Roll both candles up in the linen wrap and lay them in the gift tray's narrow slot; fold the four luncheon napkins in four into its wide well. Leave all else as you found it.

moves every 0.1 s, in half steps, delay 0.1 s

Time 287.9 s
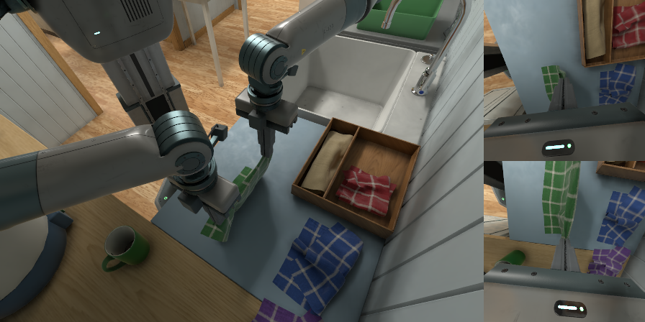C553 R472629304500600501583500445002e392547278 L502629348500600500583500445002e561552408

L502502501
hold
R502508494 L506508500
R523532480 L520528489
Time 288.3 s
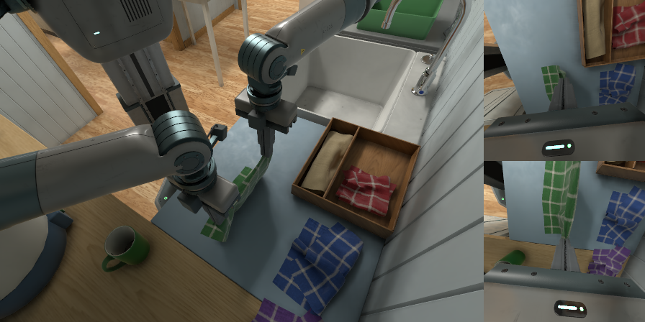C553 R472629304500600501583500445002e392547278 L502629348500600500583500445002e561552408

R542556467 L538552477
R550572461 L543566474
R544572467 L537566479
R529562475 L523556488
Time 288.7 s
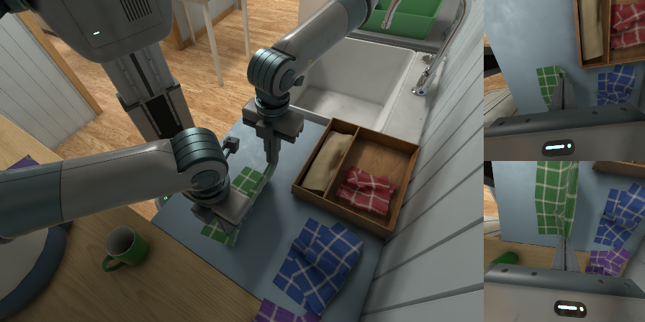C553 R479638300500600501583501445002e398553281 L507637345500600500583500445002e560556409

R510548485 L510544495e493518496
R490534499 L489534506
R470526511 L470526516
R452522522 L454522529
